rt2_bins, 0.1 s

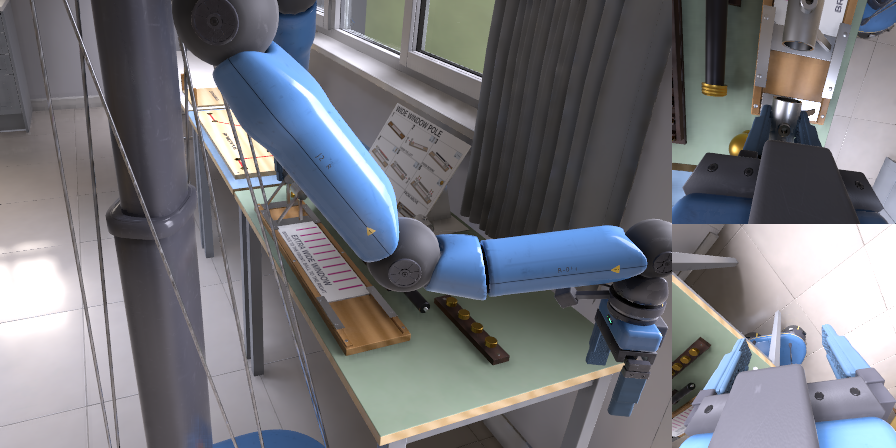R 618 -192 205, 0 0 -100, 0 -100 0, 94. L -2 686 112, 12 -24 -96, -89 -45 1, 33. Base. Camera 255 -866 781, -6 88 -46, 100 9 4

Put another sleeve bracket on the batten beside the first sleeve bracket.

0 128 128 128 128 128 128 0 130 125 128 128 128 128 191 128 128 128
